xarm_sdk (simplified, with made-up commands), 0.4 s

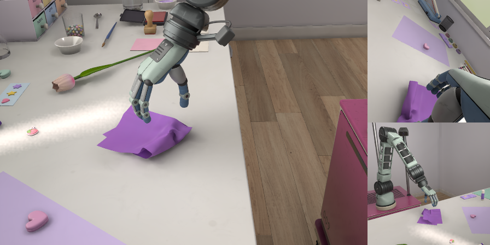R 804 117 820, -6 -4 -100, 87 50 -7, 60, tips 13 4 104, 17 76 105, 4 77 105, -10 75 102, -23 75 91. Camera 732 734 1182, 6 -84 -54, -100 -4 -4
arm.set_servo_cartesian([803.6, 116.8, 819.5, -176.0, 0.3, 119.8])
arm.set_gripper_position(631)
arm.move_thumb(12.9, 4.3, 104.4)
arm.move_index(17.4, 76.3, 105.3)
arm.move_middle(3.6, 77.2, 105.2)
arm.move_ring(-10.4, 74.7, 102.4)
arm.move_little(-23.2, 75.4, 91.1)

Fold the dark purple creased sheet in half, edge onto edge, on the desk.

arm.set_servo_cartesian([811.9, 121.7, 823.7, -170.1, 0.2, 93.0])
arm.set_gripper_position(648)
arm.move_thumb(12.9, 2.0, 104.4)
arm.move_index(17.5, 76.5, 105.4)
arm.move_middle(3.6, 76.9, 105.2)
arm.move_ring(-10.4, 76.7, 102.4)
arm.move_little(-23.2, 77.7, 90.6)
